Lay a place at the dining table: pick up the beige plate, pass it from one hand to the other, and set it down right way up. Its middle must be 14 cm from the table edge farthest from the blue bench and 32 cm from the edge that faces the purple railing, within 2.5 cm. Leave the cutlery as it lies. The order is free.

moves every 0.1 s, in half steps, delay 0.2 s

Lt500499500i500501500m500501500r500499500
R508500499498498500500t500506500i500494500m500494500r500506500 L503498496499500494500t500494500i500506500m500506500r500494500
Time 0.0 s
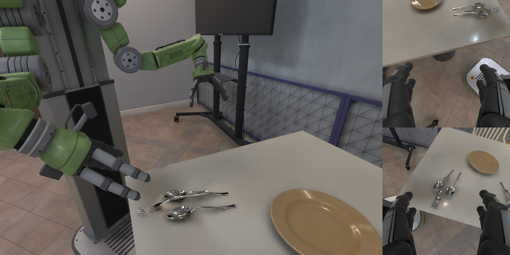C525 R463564337562570536561486422126t518426647i518574647m482574647r482426647e391521384 L515564454516582445402510485126t518574647i518426647m482426647r482574647e437520454

R522500500494492497500t500512500i500489500m500489500r500511500 L510496490497502485500t500488500i500512500m500512500r500488500
R541500499489488496500i500489500m500489500r500511500 L516494481492504476500t500488500i500512500m500512500r500488500
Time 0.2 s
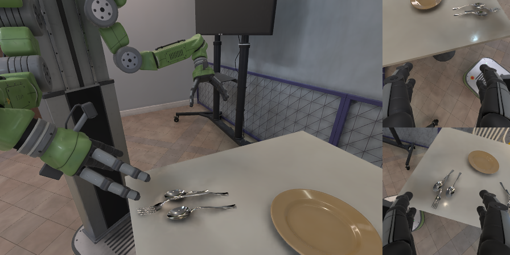C525 R464564337562570536562486423125t518429647i518570647m482570647r482430647e392521384 L516564454519581444402513485125t518570647i518430647m482430647r482570647e437520454

R558500496485484495500t500509499i500489499m500489499r500511499 L521492475492506468500t500491500i500511500m500511500r500489500
R566502496481484492500t500506500i500489500m500489500r500511500 L523492472492508464500t500494500i500511500m500511500r500489500
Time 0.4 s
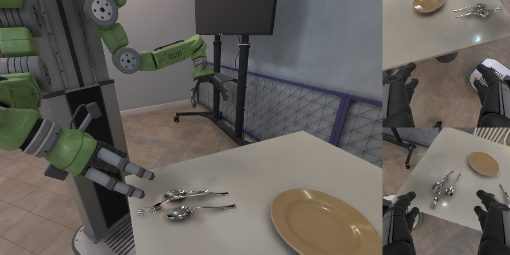C525 R469564336561571536565481427109t518438647i518563647m482563647r482437647e393521382 L518563451525577441403521487108t518562647i518438647m482438647r482562647e435521453

R568502496479484490500t500505500i500489500m500489500r500511500 L524492470493508462500t500495500i500511500m500511500r500489500
R565504498479486490500t500506500i500488500m500488500r500512500 L524492470491508462500t500495500i500511500m500511500r500489500
